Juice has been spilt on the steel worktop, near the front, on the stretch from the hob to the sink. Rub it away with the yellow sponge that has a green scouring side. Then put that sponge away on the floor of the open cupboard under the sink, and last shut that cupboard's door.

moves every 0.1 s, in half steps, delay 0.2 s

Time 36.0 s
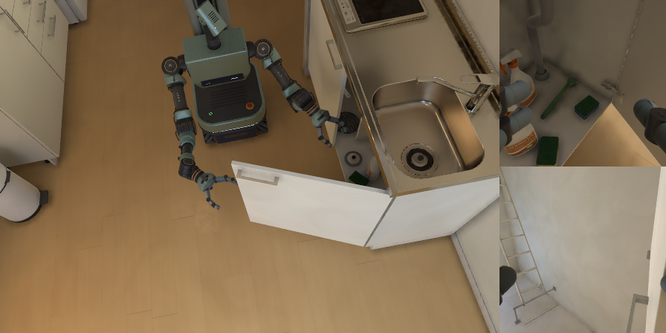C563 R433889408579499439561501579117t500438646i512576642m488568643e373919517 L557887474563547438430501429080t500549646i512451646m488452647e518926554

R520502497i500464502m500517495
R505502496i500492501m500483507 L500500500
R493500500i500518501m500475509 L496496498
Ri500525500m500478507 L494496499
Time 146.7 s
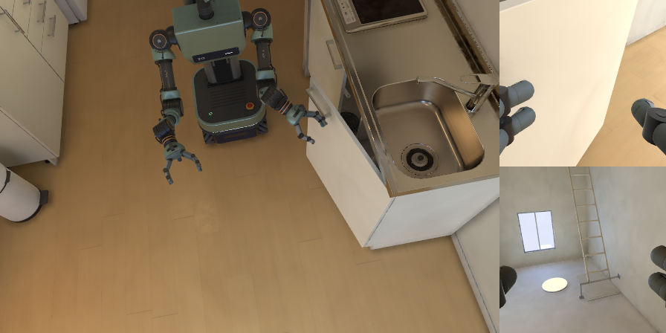C563 R399841414545501411589501545105t500438646i512561646m488561647e363889528 L534847459576542451446500416076t500548645i512454646m488454646e480881541

L534498521
L530498520
L528498519
L529496518
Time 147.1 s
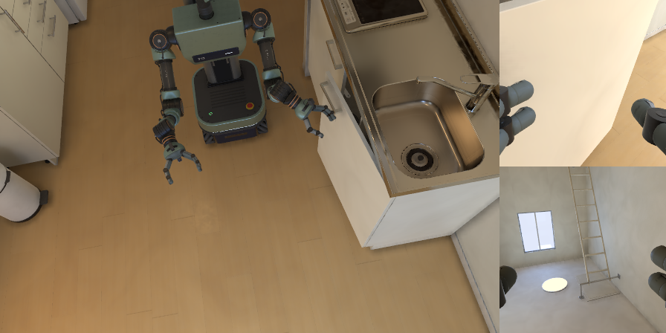C563 R399841414545501411589501545105t500438646i512561646m488561647e363889528 L542847465576542451446500416076t500548645i512454646m488454646e489883544

L529496518
L528498516
L527498515
L514496512
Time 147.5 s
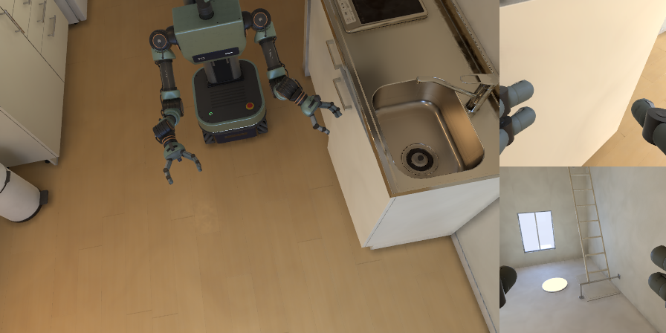C563 R399841414545501411589501545105t500438646i512561646m488561647e363889528 L550847469576542451447500415076t500548645i512454646m488454646e498884547

L492494503
L472492496
L458490495
L447488493
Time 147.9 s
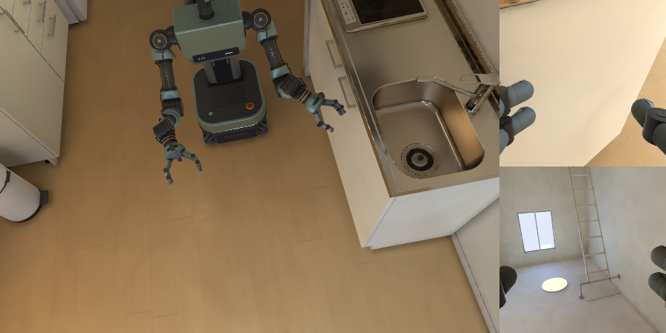C563 R399841414545501411589501545105t500438646i512561646m488561647e363889528 L552847471576542451447500415076t500548645i512454646m488454646e500884548

L433486489
L426484489
L431484490
L444486493
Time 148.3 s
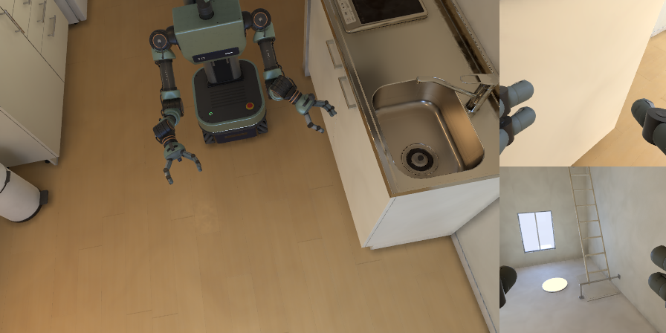C563 R399841414545501411589501545105t500438646i512561646m488561647e363889528 L540845469576543451446500416076t500548645i512454646m488454646e488884544

L457490493
L471492495
L487496500
hold
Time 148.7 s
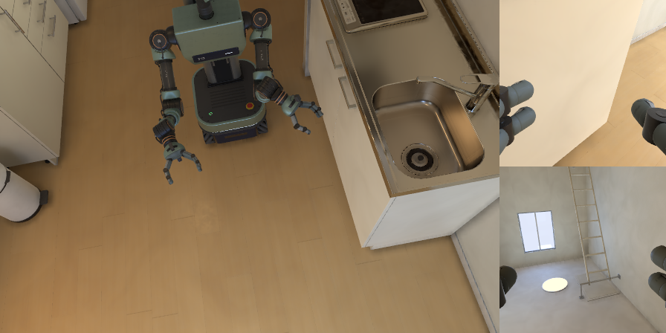C563 R399841414545501411589501545105t500438646i512561646m488561647e363889528 L527843466576542452447500415076t500548645i512454646m488454646e474881541

hold
hold
hold
hold
